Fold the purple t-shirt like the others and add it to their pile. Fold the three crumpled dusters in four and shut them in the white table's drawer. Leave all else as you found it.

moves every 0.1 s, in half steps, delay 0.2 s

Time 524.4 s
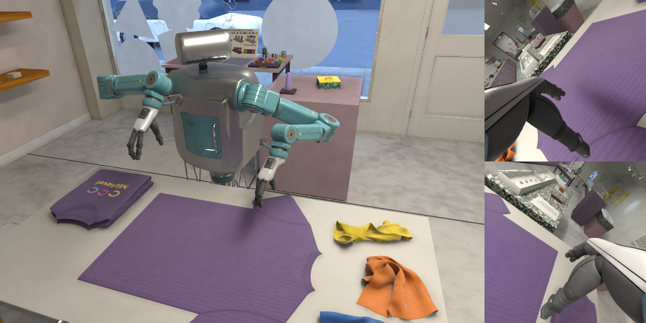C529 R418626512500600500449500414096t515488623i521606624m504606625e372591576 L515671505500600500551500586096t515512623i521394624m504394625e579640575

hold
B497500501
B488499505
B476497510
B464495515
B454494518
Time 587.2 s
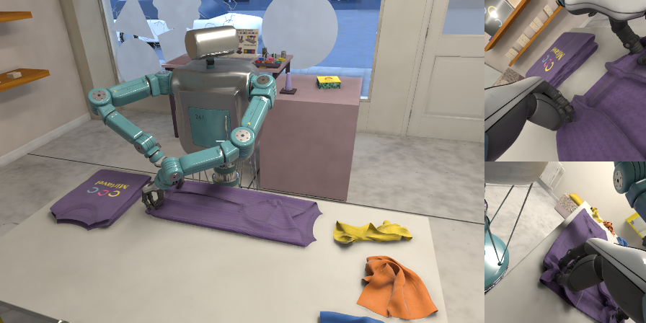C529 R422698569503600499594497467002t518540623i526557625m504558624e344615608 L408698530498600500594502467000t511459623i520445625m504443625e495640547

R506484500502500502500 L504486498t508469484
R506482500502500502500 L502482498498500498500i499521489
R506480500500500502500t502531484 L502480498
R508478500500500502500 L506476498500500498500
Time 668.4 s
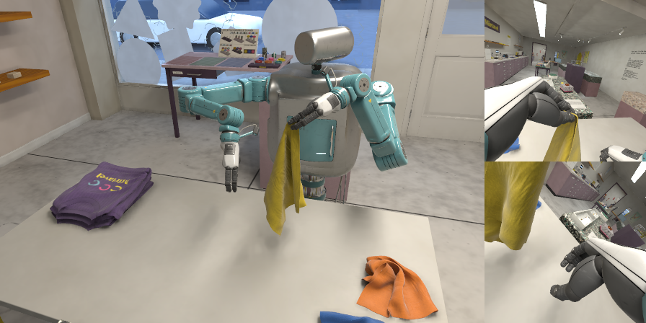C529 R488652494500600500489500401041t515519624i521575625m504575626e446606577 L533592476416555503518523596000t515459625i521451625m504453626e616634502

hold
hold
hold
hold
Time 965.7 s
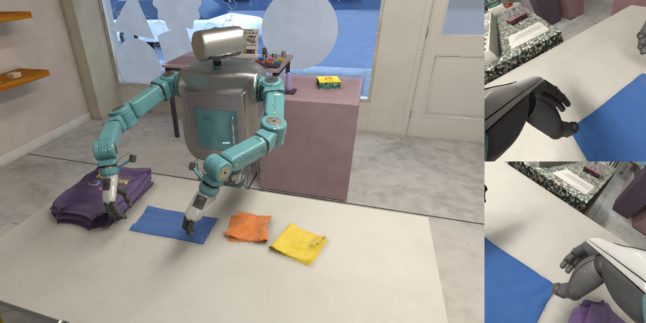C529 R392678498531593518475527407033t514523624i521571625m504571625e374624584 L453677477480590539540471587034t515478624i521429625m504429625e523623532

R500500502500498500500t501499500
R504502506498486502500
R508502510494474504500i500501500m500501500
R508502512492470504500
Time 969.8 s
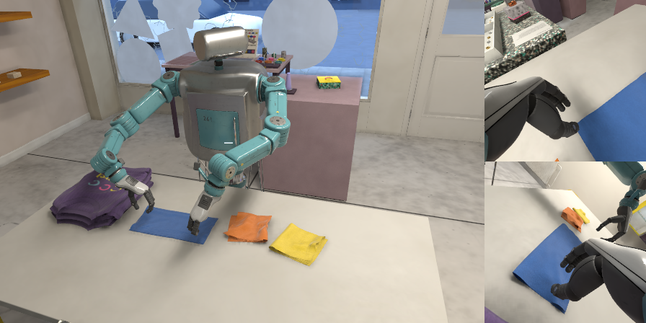C529 R401687514502600500596498471037t515521624i521573625m504573626e372635588 L459678476479590539538471588034t515478624i521429625m504429625e528623533

R453498522500508500500 B499509516
R447500526500508500500 B499509518
R443502526500508500500 B499510519
R441500526500508500500 B499511520
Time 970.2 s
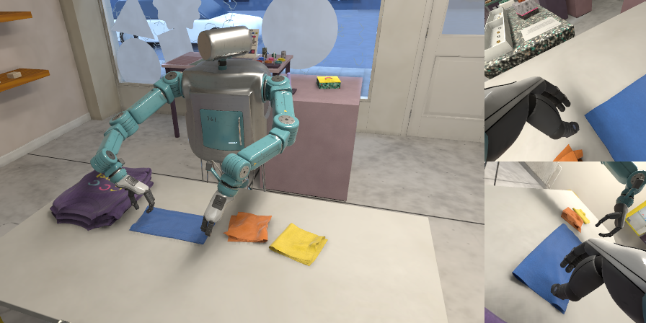C529 R401687514502600499596498471037t515521624i521573625m504573626e372634588 L469678475477590538535471589034t515478624i521429625m504429625e535623535

R439500530500508500500 B498511521
R437500532502508500500 B498511522
R433500532502510500500 B498512523
R433500532500510500500 B499512523
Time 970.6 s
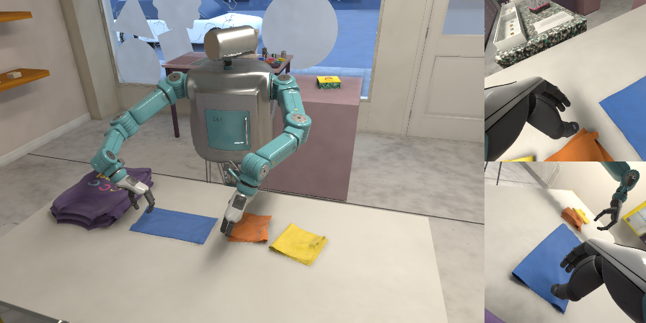C529 R401687514502600499596498471037t515521624i521573625m504573626e373635588 L485678474475590537529471591034t515478624i521429625m504429625e546623537

R433500532500510500500e463490541 B499512523
R433500532500508500500 B498512523
R433500532500508500500 B498512522
R437500530500510500500 B498512522
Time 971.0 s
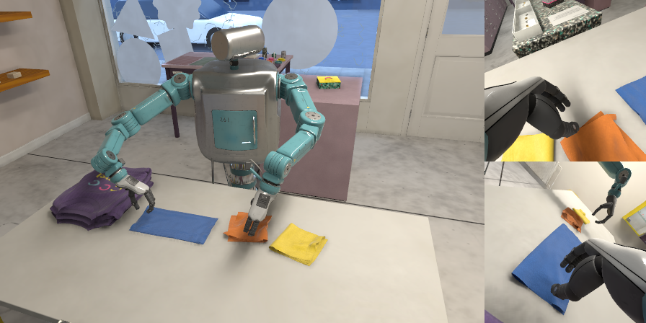C529 R402687514502600500596498471037t515521624i521573625m504573626e374634588 L502678474472590535522471593034t515478624i521429625m504429625e559623542

R439500528500510500500 B499511521
R441500528500508500500 B499511520
R443500526500506500500 B499510519
R449500524502506500500 B499509517
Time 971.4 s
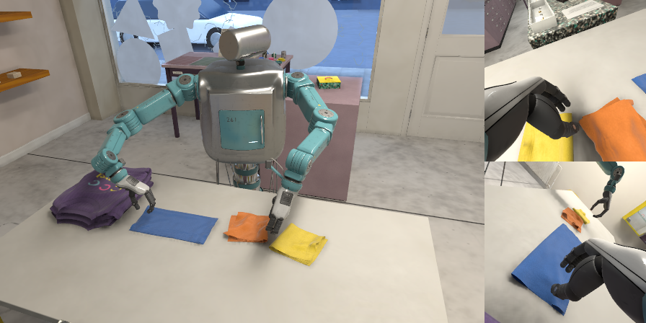C529 R402687514502600499596498471037t515521624i521573625m504573626e378632588 L521678475469590532515471594034t515478624i521429625m504429625e574623548

R453500520502506500500 B499508516
R457502519500506500500 B499508514
R463500517500506500500 B499507512
R470500513500506500500 B499505510
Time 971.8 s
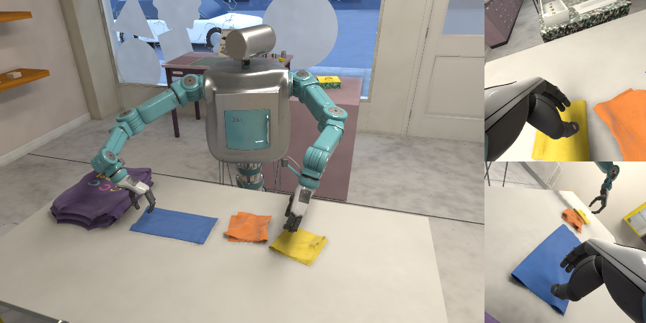C529 R402687514502600500596498472037t515521624i521573625m504573626e380631587 L532678476468590531511471595034t515478624i521429625m504429625e580623551

R474500511 B499504509
R482502507500502500500 B500503507
R490500506 B500502504
R494500502
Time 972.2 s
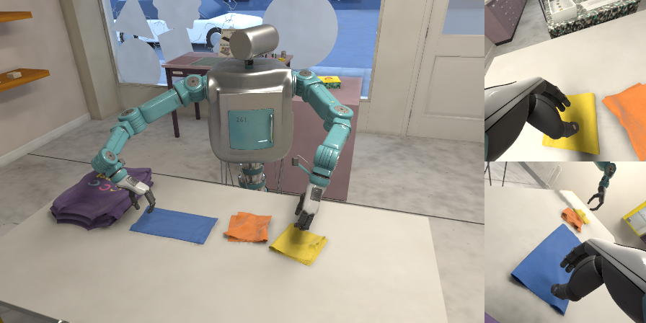C529 R402687514502600500596498472037t515521624i521573625m504573626e382630586 L541678478467590530507471595034t515478624i521429625m504429625e587623554

hold
hold
hold
R500510502
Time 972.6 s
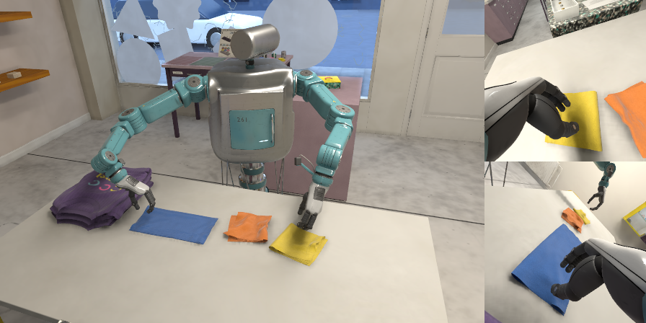C529 R402687514502600500596498472037t515521624i521573625m504573626e382630587 L542678478467590530507471595034t515478624i521429625m504429625e587623555

R498522504
R496528504500502500500
R498528502
R498526502
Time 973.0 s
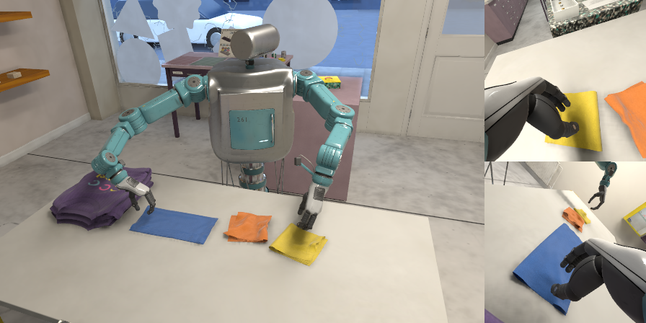C529 R402690514502600500596498472037t515521624i521573625m504573626e383632587 L542678478467590530507471595034t515478624i521429625m504429625e587623555

R498524502
R498520502
R500514502
R500512500
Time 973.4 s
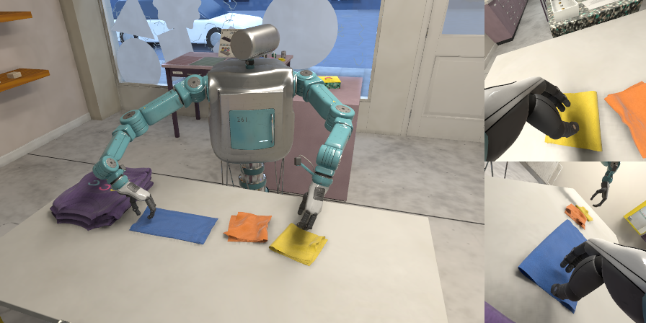C529 R401695515502600500596498471037t515521624i521573625m504573626e384633587 L542678478467590530507471595034t515478624i521429625m504429625e587623555

R500512500
R500512500
R500510500
hold
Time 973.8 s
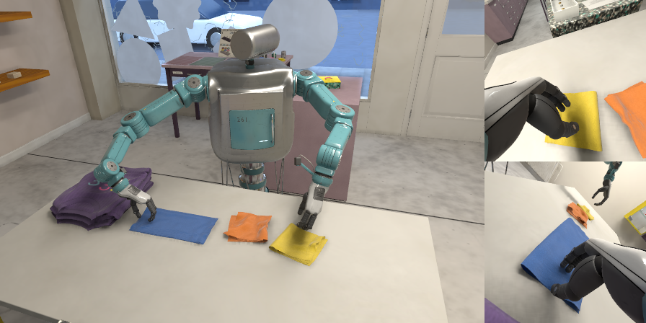C529 R401698515502600500596498471037t515521624i521573625m504573626e384634586 L542678478467590530507471595034t515478624i521429625m504429625e587623555

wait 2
Rt500502500i500499500m500499500
Rt501510499i500494499m500496499
R500506500500500498500t502522495i500486497m500492498
Rt503533489i499479494m500488496
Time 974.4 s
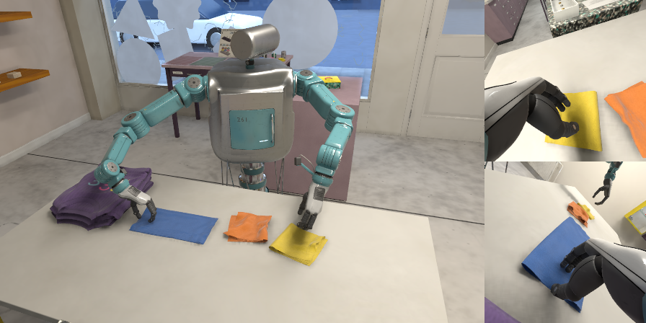C529 R401699515502600500596498471036t515521624i521573625m504572625e385635586 L542678478467590530507471595034t515478624i521429625m504429625e587623555

Ri499482495m500489497
R500500500498500498500t501513495i500490497m500492498
Rt500503500i500495500m500497501
R500500500t500499501i500497500
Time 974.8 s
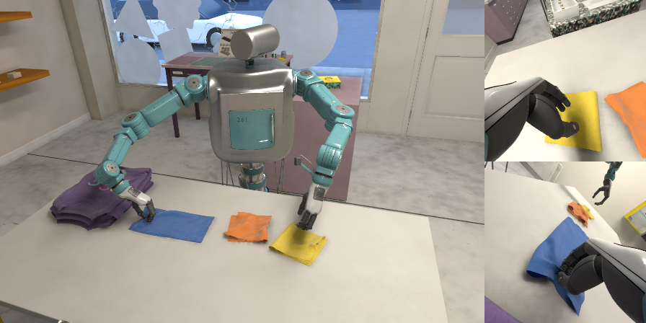C529 R401699515503600499596497471000t517545618i520558622m504560622e385635586 L542678478467590530507471595034t515478624i521429625m504429625e587623555

Rt499497502i500498500m500501502
R500500500500500498500t499496502i500499500
Rt499495503i500501501m500502501
Rt499492503i500503502m500502501
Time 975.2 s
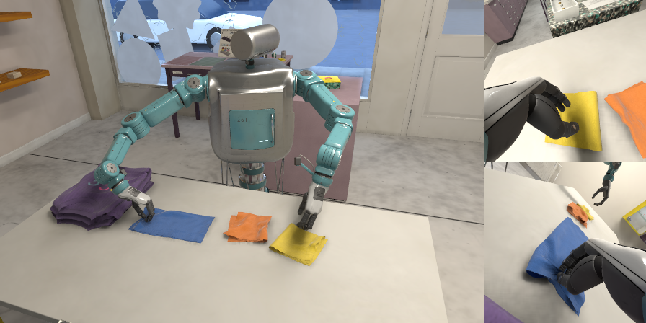C529 R401699515504600499596496471000t517543620i521558623m504559623e385635586 L542678478467590530507471595034t515478624i521429625m504429625e587623555

Rt499491503i500504502m500503501
Rt499493502i500502501m500501501
R500504500500500498500t499494502
Rt499497501i500498500m500498500
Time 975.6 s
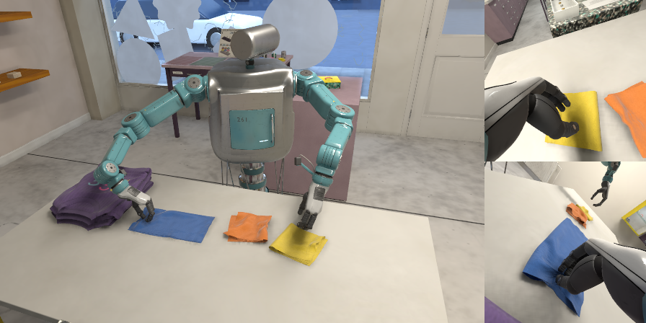C529 R401699514505600499596495471009t516537623i521560625m504561625e385635586 L542678478467590530507471595034t515478624i521429625m504429625e587623555

Rt500502500i500497499m500499500
R498506502500500500500t501511496i500491497m500497498
Rt500498501i500499500m500499500
R500504500500500498500t500501500i500499500
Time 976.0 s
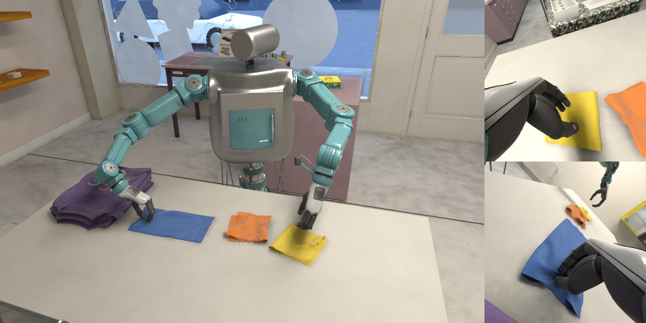C529 R402699514505600498595494471008t515536623i521559625m504560625e385635586 L542678478467590530507471595034t515478624i521429625m504429625e587623555

Rt501510496i500493497m500496499
Rt503523489i499484493m501491496
Rt503526487i499482492m501490496
hold
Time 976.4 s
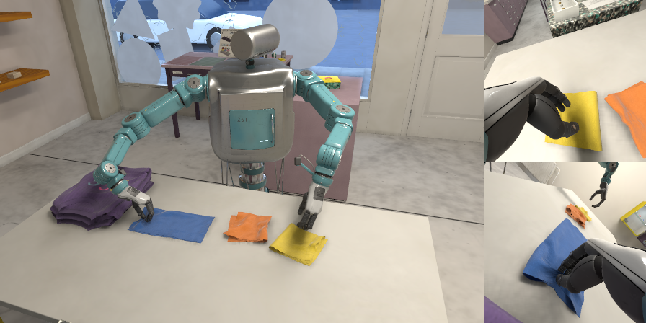C529 R401699514506600498595494471000t516542622i521555624m504557624e385636586 L542678478467590530507471595034t515478624i521429625m504429625e587623555

hold
Rt503525487i499481491m500493497
Ri498480491
Rt504525487
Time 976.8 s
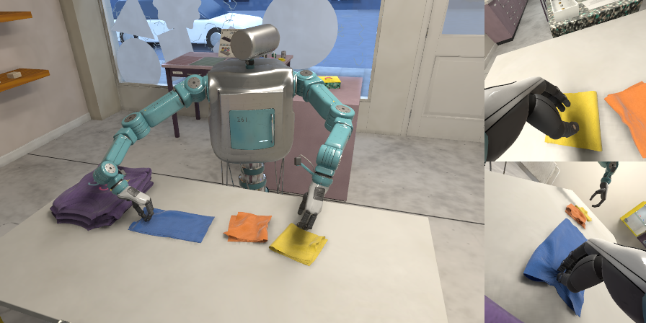C529 R401699514506600498595494471000t515543622i520556624m505554623e385636586 L542678478467590530507471595034t515478624i521429625m504429625e587623555

Rm500493497
Rt504526487i498480491m500492497
hold
Rm501492496
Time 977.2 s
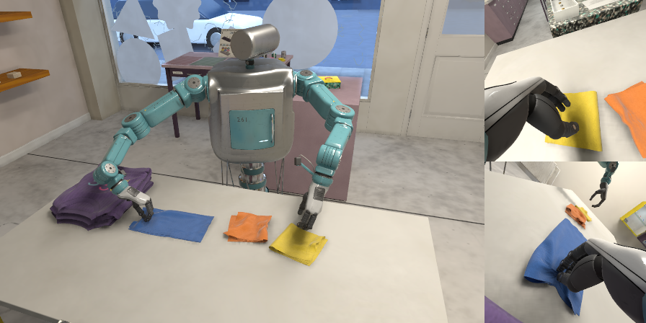C529 R401699514506600498595493471000t516544622i523555624m504554623e385636586 L542678478467590530507471595034t515478624i521429625m504429625e587623555

Rt505526486i499479490m501492496
Ri500478490
hold
Rt504527486
R500500500m501491496
R504490498
R508478496500500502500i499478489
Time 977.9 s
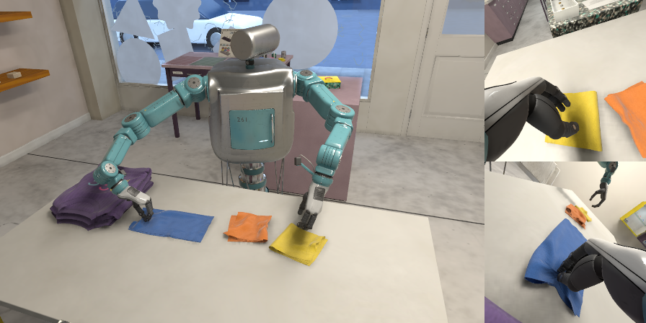C529 R401699514506600498595493471000t515544622i520555625m504553624e385636586 L542678478467590530507471595034t515478624i521429625m504429625e587623555

R510470496t504528485
R512470496500500502500
R512470496502500502500t504528485
R516470495502500504500
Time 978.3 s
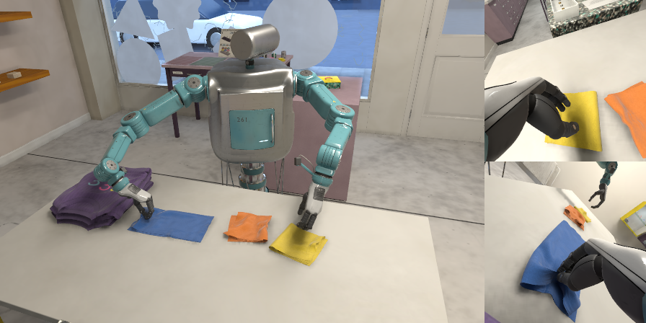C529 R403694514505600498595495471000t515544622i521555625m505553624e384633587 L542678478467590530507471595034t515478624i521429625m504429625e587623555

R520468493502500506500
R526468493502500506500
R528466491502500506500
R530468491502500506500
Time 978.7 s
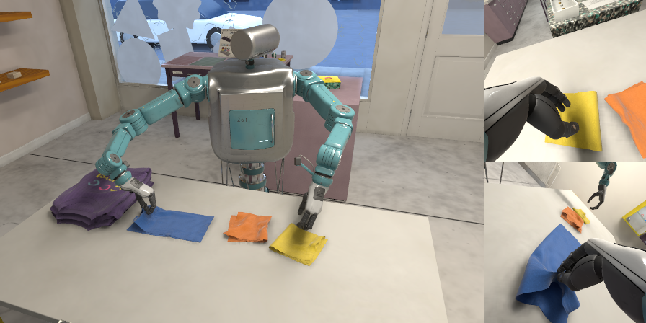C529 R407688513501600500596499471000t515544622i521555625m505553624e383631586 L542678478467590530507471595034t515478624i521429625m504429625e587623555

R532468489502500508500
R534472489502500508500e505484484
R534476489502500508500
R536482489504500508500
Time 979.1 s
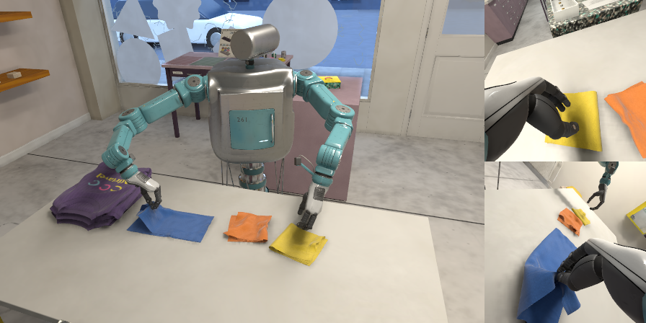C529 R413681511496600501595504470000t515544622i521555625m505553624e384628583 L542678478467590530507471595034t515478624i521429625m504429625e587623555

R538486489504500508500
R538488487504500508500
R538490489502500508500
R534490489502500508500
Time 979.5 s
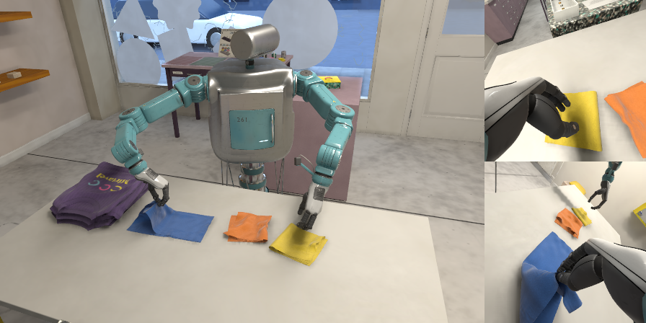C529 R421677508490599504595511471000t515544622i521555625m505553624e387627579 L542678478467590530507471595034t515478624i521429625m504429625e587623555

R518494495
R506498498
hold
hold
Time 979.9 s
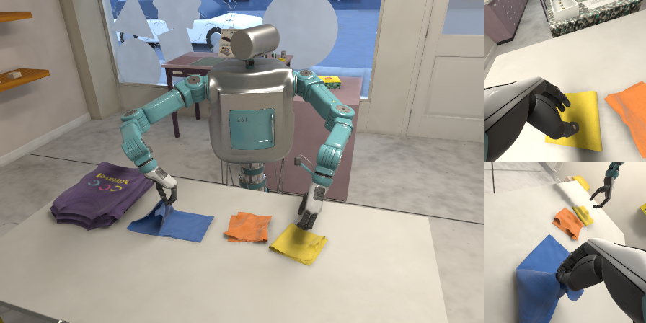C529 R426675507485599505594516471000t515544622i521555625m505553624e389627576 L542678478467590530507471595034t515478624i521429625m504429625e587623555

hold
hold
hold
R498500500
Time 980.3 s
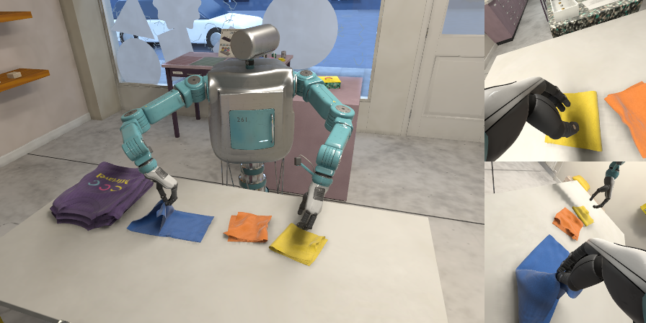C529 R426675507485599505594515471000t515544622i521555625m505553624e389627576 L542678478467590530507471595034t515478624i521429625m504429625e587623555

hold
hold
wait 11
R484506505498500498500
R466512511498500494500
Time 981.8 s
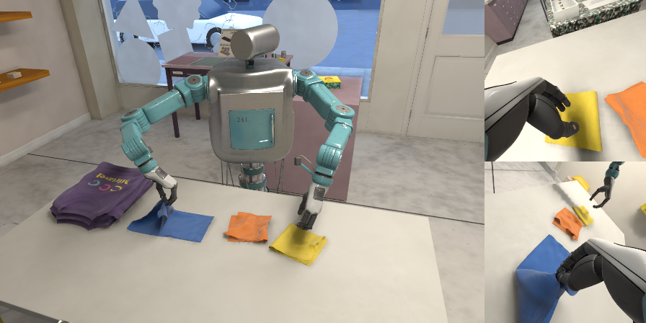C529 R426675507485599505594515471000t515544622i521555625m505553624e389627576 L542678478467590530507471595034t515478624i521429625m504429625e587623555

R458516513498500490500
R458516511496500490500
R462516511496500492500
R460516513498500492500
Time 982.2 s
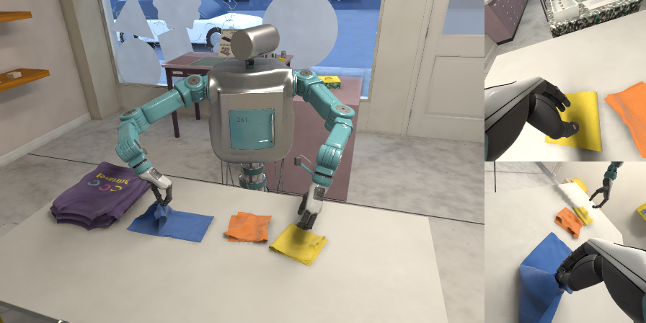C529 R419678509491599503595510470000t515544622i521555625m505553624e385628581 L542678478467590530507471595034t515478624i521429625m504429625e587623555

R462522513498500490500
R462528511496500490500
R464532509496500492500
R466532509498500492500
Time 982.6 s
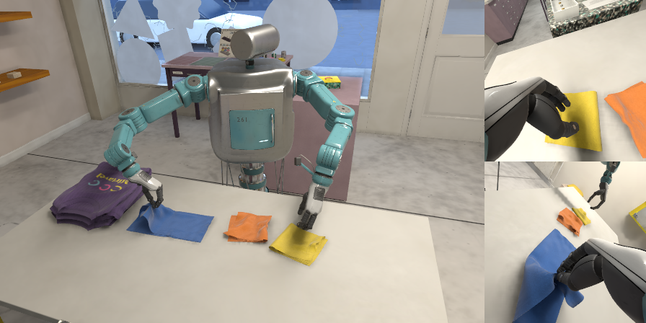C529 R412681511496600501595504470000t515544622i521555625m505553624e384629584 L542678478467590530507471595034t515478624i521429625m504429625e587623555

R468530509498500492500
R470530509498500492500
R474528507498500494500
R480524505498500496500
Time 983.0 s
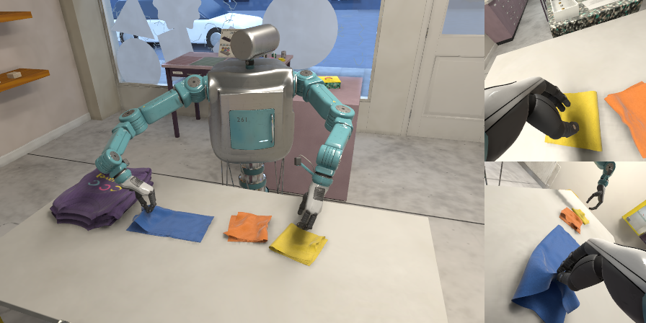C529 R404689513504600499595496470000t515544622i521555625m505553624e383632587 L542678478467590530507471595034t515478624i521429625m504429625e587623555

R484520505498500496500
R486518506498500496500
R486518504498500496500
R488518504498500496500
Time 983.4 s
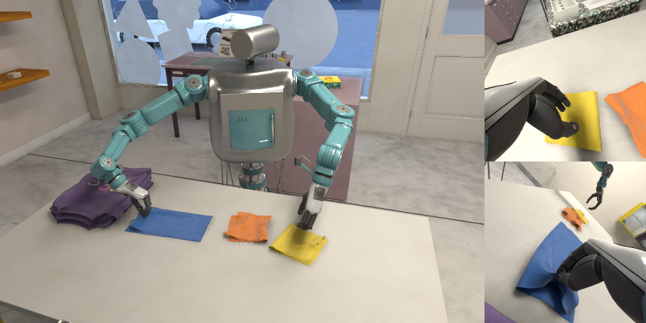C529 R400694514508600498595492470000t515544622i521555625m505553624e384634587 L542678478467590530507471595034t515478624i521429625m504429625e587623555

R492512502
hold
hold
hold
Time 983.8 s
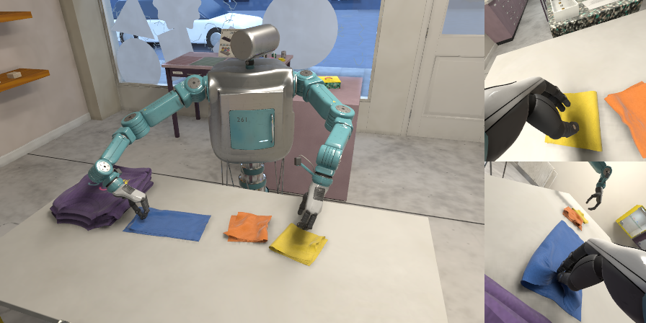C529 R398697515510599497595489470000t515544622i521555625m505553624e385635587 L542678478467590530507471595034t515478624i521429625m504429625e587623555

Rt504525487i499480490m500492496
Rt502513495i499489495m499497498
R500502500502500502500t501496500i500500499m499504500
Rt500492502i501503500m499505501
R500502500500500502500t500486502i501507500m500509501
R500502498500500502500t500490502i501505501m500505501
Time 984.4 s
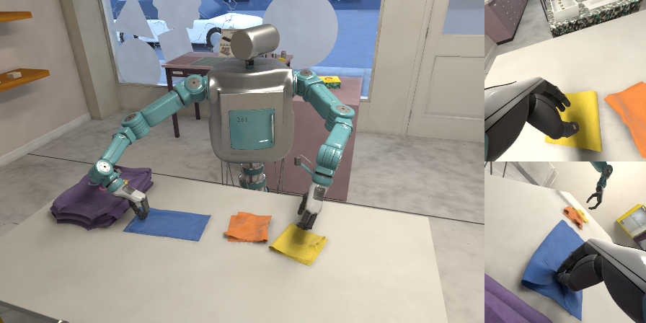C529 R398697515509600497595491470000t515541623i521556625m504556624e385635586 L542678478467590530507471595034t515478624i521429625m504429625e587623555

R500502500502500502500t500492500i500507500m500506500
R502500500502500502500t500498500i500502500m500502500
R500500500500500502500t500496500i500505500m500505500
R500502500500500502500t500498500i500502500m500502500
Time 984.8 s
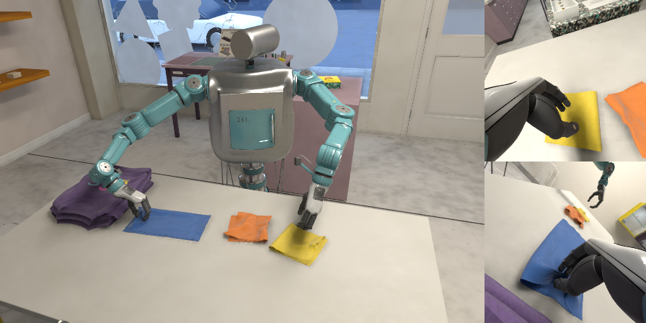C529 R398697515508600498595492470017t515531624i521563625m504563625e385635586 L542678478467590530507471595034t515478624i521429625m504429625e587623555

R500502500500500502500t500495500i500506500m500506500
R500502498500500502500t500498500i500502500m500502500
R500502500502500502500t500494500i500506500m500506500
R502502500502500502500t500497500i500502500m500502500
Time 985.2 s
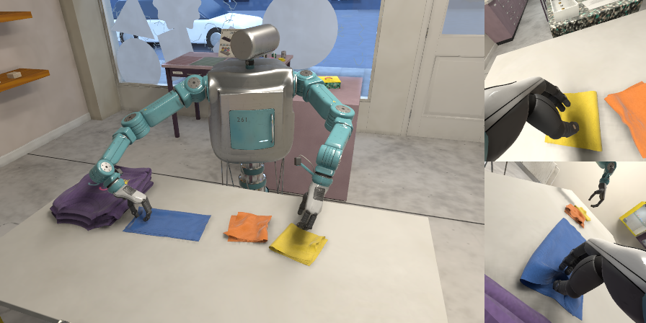C529 R398698515506600498595494470027t515526624i521568625m504568625e385635586 L542678478467590530507471595034t515478624i521429625m504429625e587623555

R500500500500500502500t500493500i500506500m500506500
R500500500500500502500t501498500i500502500m500502500
R500502500500500502500t501494500i500506500m500506500
R500502500502500502500t500498500i500502500m500502500
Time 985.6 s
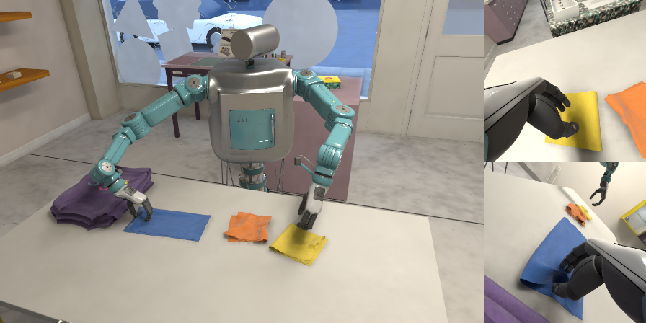C529 R398698515504600499595496470037t515521624i521573625m504573625e385635586 L542678478467590530507471595034t515478624i521429625m504429625e587623555

R500502500502500502500t500493500i500506500m500506500
R500500500500500502500t500498500i500502500m500502500
R500492500t500496500i500504500m500504500
R498482500500500502500i500502500m500502500
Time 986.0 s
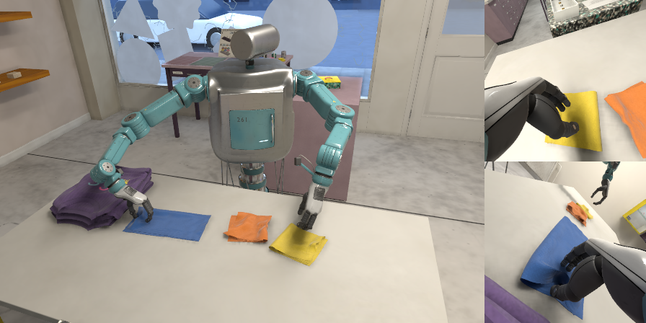C529 R398698515503600499595497470046t515516624i521578625m504578625e385635586 L542678478467590530507471595034t515478624i521429625m504429625e587623555

R498476500t500497500i500502500m500502500e492482502
R498478502
R498486500i500501500
R500496500
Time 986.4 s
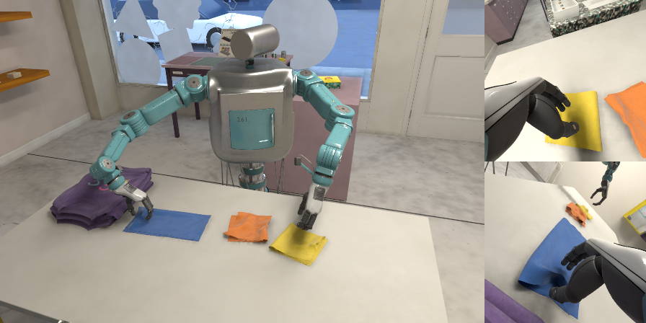C529 R398694515502600499595498470050t515514624i521579625m504580625e384633587 L542678478467590530507471595034t515478624i521429625m504429625e587623555

hold
hold
R500506500500496498500t500501500i500499500
R498510498500492498500t500506500i500496500m500498500
R500512496500490498500t500503500i500498500
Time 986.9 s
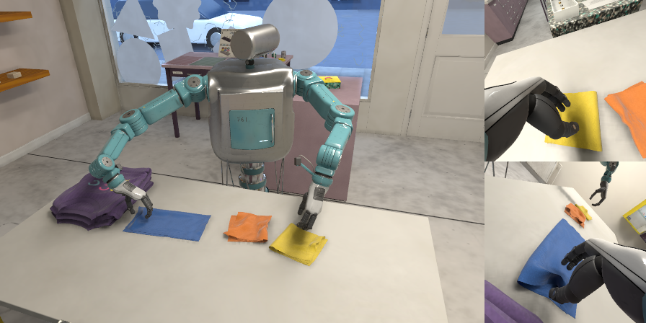C529 R397693515502600499596498471052t515513624i521580625m504580625e384632586 L542678478467590530507471595034t515478624i521429625m504429625e587623555

R500512496500490500500t501508499i500495499m500497499
R500512498t500499500i500499500m500499500
R498512500
R498512500i500502501
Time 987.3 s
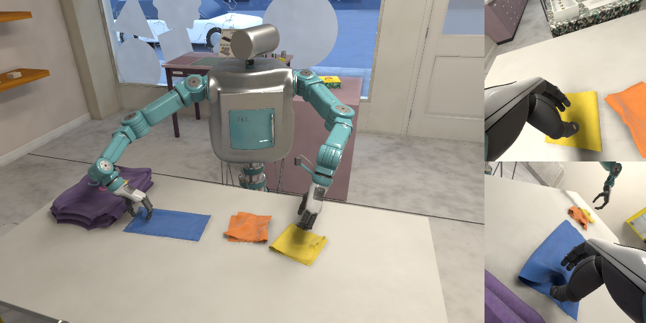C529 R398696514503600499597497477045t515518624i521577625m504578625e386634583 L542678478467590530507471595034t515478624i521429625m504429625e587623555

R500512500i500501500
R500512500
R500510500
hold
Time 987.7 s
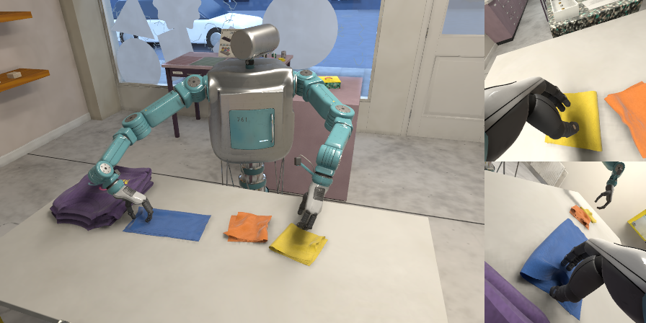C529 R397698514503600499597497477046t515516624i521577626m504578625e387635583 L542678478467590530507471595034t515478624i521429625m504429625e587623555

hold
R498508500500500496500
R498508500498500492500t500502500i500498500m500498500
Rt500508500i500495500
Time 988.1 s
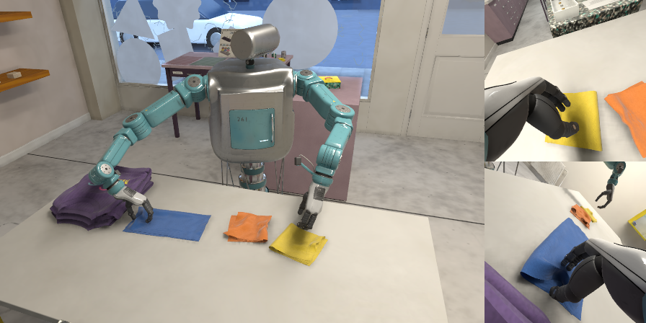C529 R397699514503600499597497477046t515516624i521577625m504578625e387635582 L542678478467590530507471595034t515478624i521429625m504429625e587623555

R502510500t501517498i499489499m500495499
R506510500500500496500t502528493i499483496m501491498
Rt502529491i499482495m501488497
R504506500t501517495i500488497m500491498
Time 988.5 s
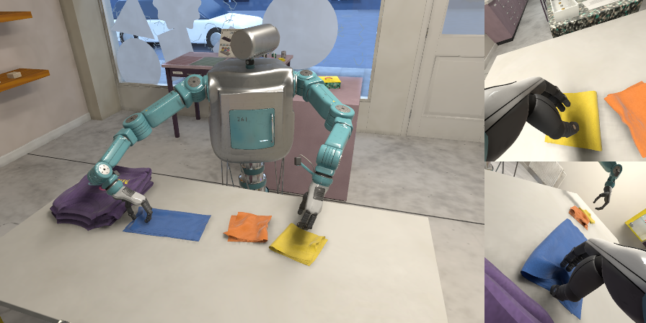C529 R397699514505600499597494477031t516526623i521570625m504574625e388635582 L542678478467590530507471595034t515478624i521429625m504429625e587623555

R504502498500500498500t500503500i500497500m500495500
Rt500496502i500501501m500500501
R504502498498500498500t499488504i500506502m500503502
Rt498483505i501510503m500505502
